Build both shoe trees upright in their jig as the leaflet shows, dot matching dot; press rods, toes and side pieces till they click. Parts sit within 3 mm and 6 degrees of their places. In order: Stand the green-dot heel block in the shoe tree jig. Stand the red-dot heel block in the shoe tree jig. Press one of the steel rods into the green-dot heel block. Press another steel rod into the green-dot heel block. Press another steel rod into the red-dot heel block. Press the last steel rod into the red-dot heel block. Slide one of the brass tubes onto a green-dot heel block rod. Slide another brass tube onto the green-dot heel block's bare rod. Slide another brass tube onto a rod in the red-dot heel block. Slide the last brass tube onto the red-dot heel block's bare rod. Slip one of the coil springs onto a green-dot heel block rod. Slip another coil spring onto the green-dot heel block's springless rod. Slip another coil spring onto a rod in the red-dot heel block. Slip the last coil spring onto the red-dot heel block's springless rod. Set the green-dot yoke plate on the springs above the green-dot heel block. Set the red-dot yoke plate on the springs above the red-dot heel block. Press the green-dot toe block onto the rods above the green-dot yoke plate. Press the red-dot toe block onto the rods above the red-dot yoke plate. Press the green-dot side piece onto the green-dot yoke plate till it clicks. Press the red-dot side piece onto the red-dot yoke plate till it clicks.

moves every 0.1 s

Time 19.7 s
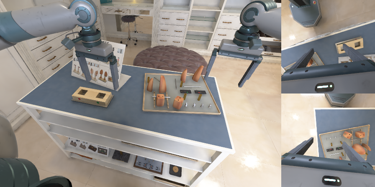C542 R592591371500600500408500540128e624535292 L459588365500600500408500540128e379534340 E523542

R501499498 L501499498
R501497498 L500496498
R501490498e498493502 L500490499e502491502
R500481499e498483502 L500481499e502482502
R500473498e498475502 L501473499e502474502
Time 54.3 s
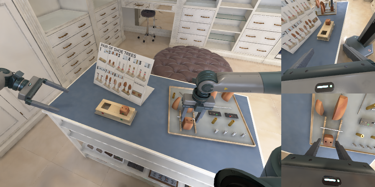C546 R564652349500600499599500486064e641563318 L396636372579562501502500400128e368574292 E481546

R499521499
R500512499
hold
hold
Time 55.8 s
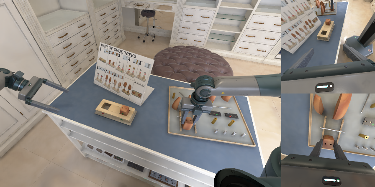C546 R564657349500600500599500486045e640564319 L396637372579562501502500400128e368574292 E481546

R500488499
R498478501500499500500
R488473509500490500500
R475475518500480500500
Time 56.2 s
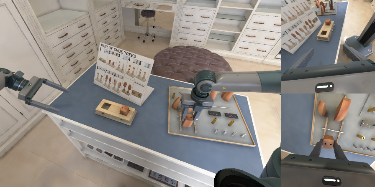C546 R562650351500600500600500493045e640563320 L396636372579562501502500400128e368574292 E481546

R465482528500472500500
R459488533500468500500
R457493534500466500500
R457494533501465500500
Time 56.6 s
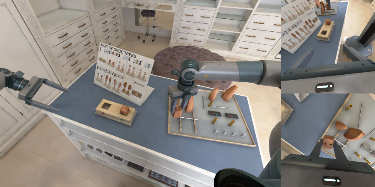C546 R548646362500600499595500532045e628565332 L396637372579562501502500400128e369574292 E481546

R457494532501465500500
R457494530501465501500e457500532
R455495527501465501500
R455494525501465501500
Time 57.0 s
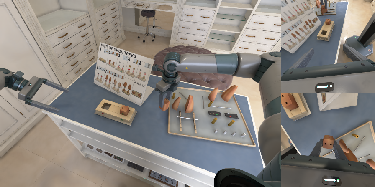C546 R532644374500600499572500570045e613565344 L396637372579562501502500400128e368574292 E481546

R454495521501465500500
R453494519501465500500
R453494515501465500500
R453494513501466500500
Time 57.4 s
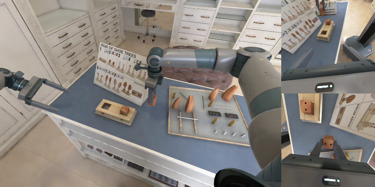C546 R515643381500600500535500594045e597565352 L397637372579562501502500400128e368574291 E481546

R452494511500466501500
R451495510500465501500
R451495507500465501500
R450495504501465500500e451496511
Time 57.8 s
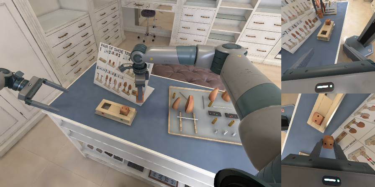C546 R497641385500600499492501600045e580565358 L397637372579562501502500400128e368574291 E481546

R450494501501465500500e450496509
R449494498501465500500e449496507
R448494495501465501500e448497505
R447495492500465501500
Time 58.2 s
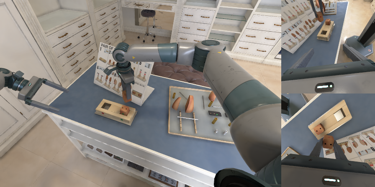C546 R479640384500600500450500586045e563563361 L397637372579562501502500400128e368574291 E481546

R447494490500466501500
R447494489500466500500
R447495489501465500500
R449498489501466501500
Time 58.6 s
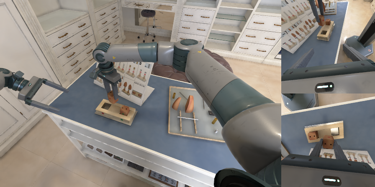C546 R459638381501600499418501557045e544562361 L397637372579562501502500400128e369574291 E481546

R458506491501472501500
R470514493500480501500
R485518496500489501500
R495516498
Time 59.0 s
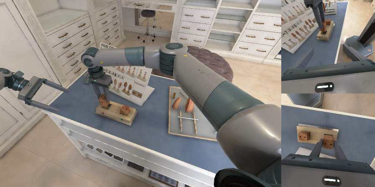C546 R449643379500600500407500536045e531564358 L397637372579562501502500400128e369574291 E481546

R501511499
hold
R501501499
hold
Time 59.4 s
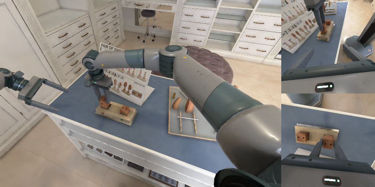C546 R448646379499600500407500536045e531566358 L397637372579562501502500400128e369574291 E481546

hold
hold
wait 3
R503498499
hold
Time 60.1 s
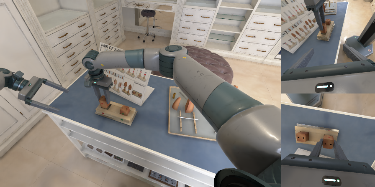C546 R449646379500600500407500536045e531566358 L397637372579562501502500400128e369574291 E481546

R503499499
hold
hold
R503500501501500500500
R503502501502499499500
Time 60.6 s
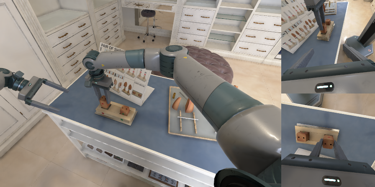C546 R449646379500600500407500536045e532566358 L397637372579562501502500400128e369574291 E481546

R503507501
R502512500
R502517500
R501519499500500501500
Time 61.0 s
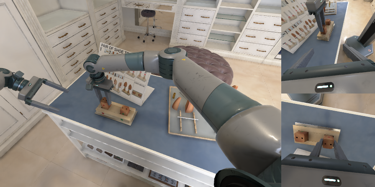C546 R449650380501600501406500535045e531568358 L397637372579562501502500400128e369574291 E481546

R501517499
R502513499
R502506499
R502503499500500500516
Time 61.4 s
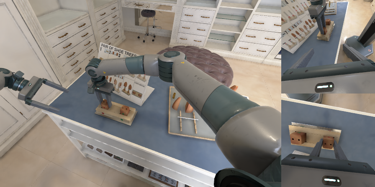C546 R449655380500600501406499535045e531571357 L397637372579562501502500400128e369574291 E481546

hold
hold
hold
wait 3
R501488499
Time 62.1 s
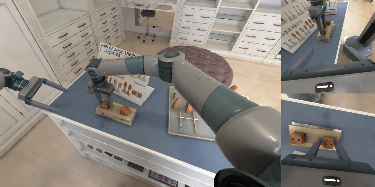C546 R449656380500600501406499535061e531572357 L397637372579562501502500400128e369574291 E481546

R503477499500501500500
R509463498500504499500
R519456496499508499500
R534459494498515498500
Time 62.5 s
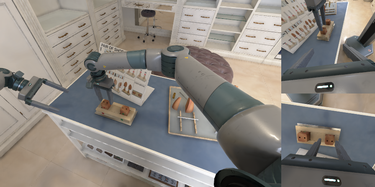C546 R452645379501600501408500539061e534566359 L397637372579562501502500400128e369574291 E481546

R548468491497522498500
R559481490497527497500
R563490489497529497500
R565495490496530496500
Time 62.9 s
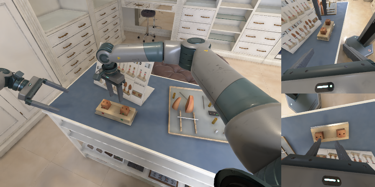C546 R470637376503600498424504565061e552561362 L397637372579562501502500400128e369574291 E481546

R565497491496531496463
R565497494496531495500
R565497497497531495500
R565497501497532494500
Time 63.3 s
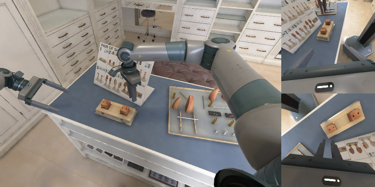C546 R493635374506600492454509588024e572561360 L397637372579562501502500400128e368574291 E481546

R565496504497532494500
R564496508497532494500e544496489
R562496511498532493500e539493489
R561496515498532492500
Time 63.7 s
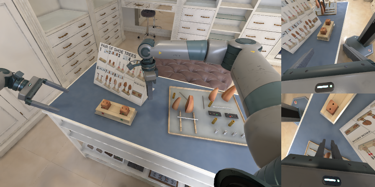C546 R516634377509599486494514599024e590559356 L397637372579562501502500400128e368574291 E481546

R560496518498532492500
R559495522499531492500
R558495525500531491500
R556495528500530491500
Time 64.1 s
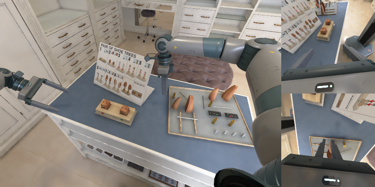C546 R537633384511597480534515593024e601557351 L396636372579562501502500400128e368574291 E481546

R554496531500530491500
R551496533500529490500
R550496535500528490500
R549498536501528490500
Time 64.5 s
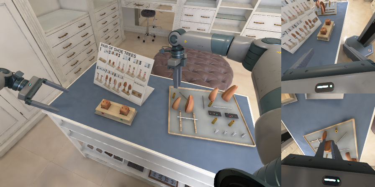C546 R556632396514596474567510573024e604556350 L396636372579562501502500400128e368574291 E481546

R548504536501527490500
R540519530501523491500
R531535523501517493500
R517546513501510495500
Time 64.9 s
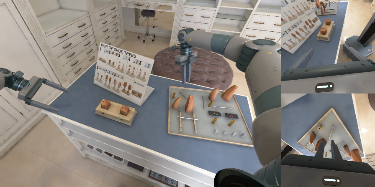C546 R572637408515594469587503549024e599559352 L396636372579562501502500400128e368574291 E481546

R508547505
R501538500
R499526499
R498514498
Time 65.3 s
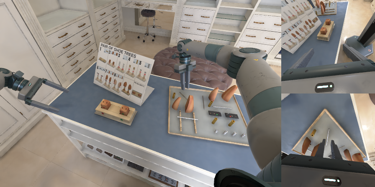C546 R574652409516594469589500546024e595567353 L396636372579562501502500400128e368574291 E481546

hold
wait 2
R500499499
hold
hold
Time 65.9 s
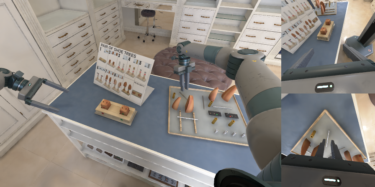C546 R574654409516594469589500546024e594568353 L396636372579562501502500400128e368574291 E481546

hold
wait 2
R499499498e493498503
R498499498
hold
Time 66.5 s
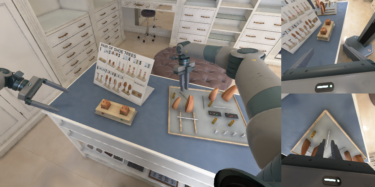C546 R573654409516594469589500546024e594567353 L396636372579562501502500400128e368574291 E481546

R499498498
hold
hold
R500507499
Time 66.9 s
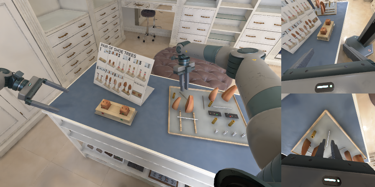C546 R573654409516594470589500546024e594567353 L396636372579562501502500400128e368574291 E481546

R500516499500499500500
R499525499
R499527499
R499522499
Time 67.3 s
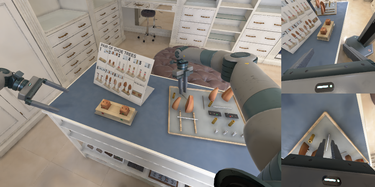C546 R573663409516594469588500547024e591571354 L396636372579562501502500400128e368574291 E481546

R500515498
R500507498
R500502498
hold
hold
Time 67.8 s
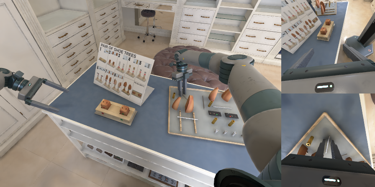C546 R573666409516594470588500547024e590573354 L396636372579562501502500400128e368574291 E481546

R500499498501500500476
hold
hold
hold
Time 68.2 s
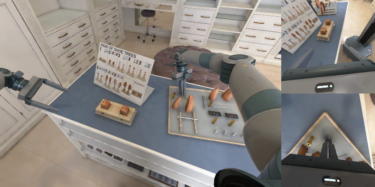C546 R573666409516594470588500547005e591573354 L397636372579562501502500400128e368574291 E481546

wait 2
R500490499
R500478499
R500461499
R500449498
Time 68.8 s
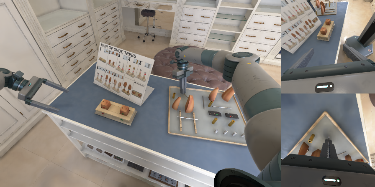C546 R573659409516594471588499547005e593569353 L397636372579562501502500400128e368574291 E481546

R497442497499499502500
R493440495499498504500
R480445491499495509500
R467454485500491516500
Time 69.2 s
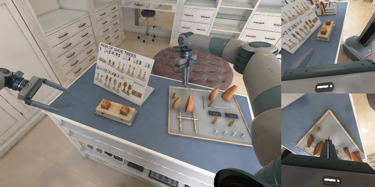C546 R570639408512595471587504550005e600559352 L396636372579562501502500400128e368574291 E481546

R454469479500487522500
R447482475501485527500
R442491474502484529500
R440494473503484530500
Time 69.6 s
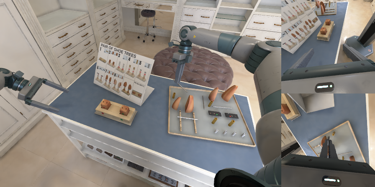C546 R553631401489596473572526564005e608559348 L396636372579562501502500400128e368574291 E481546

R440495474504484530500e513513491
R440495473505485530500
R440494474508486530500
R441494474510486530500
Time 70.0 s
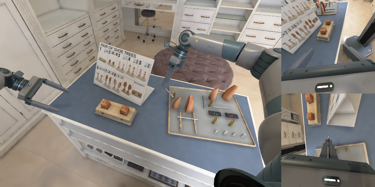C546 R531629392461589475545542578005e613563344 L396636372579562501502500400128e368574291 E481546

R441494474512487529500
R441494474513487529500
R441493474514488529500
R442492475515490529500
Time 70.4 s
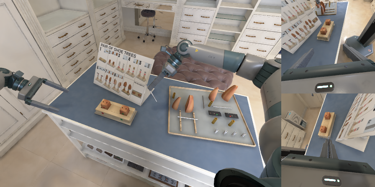C546 R510627383436574479516539590005e617572340 L396636372579562501502500400128e368574292 E481546

R442492475517491528500
R443492475518492527500e497531492
R445492475519493526500e493533493
R449493477518495525500e489537493
